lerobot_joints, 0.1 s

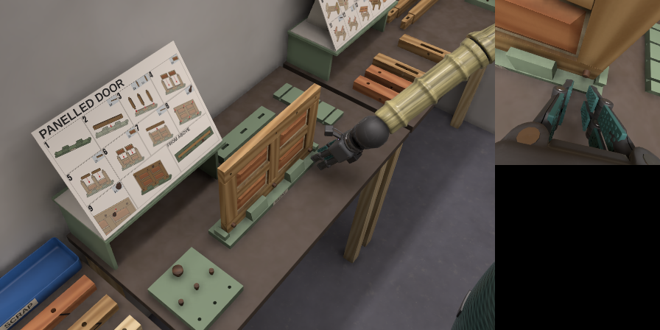R joints 132 53 28 127 -127 -47 89, 702 -313 45, 56 -3 -83, -4 -100 1, 26. Torso joints 561. Camera 285 661 1187, 38 -54 -75, -81 -58 0
{"j1.pos": 132.2, "j2.pos": 53.1, "j3.pos": 28.1, "j4.pos": 126.8, "j5.pos": -127.0, "j6.pos": -46.6, "j7.pos": 88.5, "grip.pos": 23, "t1.pos": 561.0}

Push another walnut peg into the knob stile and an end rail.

{"j1.pos": 132.7, "j2.pos": 47.4, "j3.pos": 28.7, "j4.pos": 130.6, "j5.pos": -126.0, "j6.pos": -50.8, "j7.pos": 84.4, "grip.pos": 23, "t1.pos": 560.9}
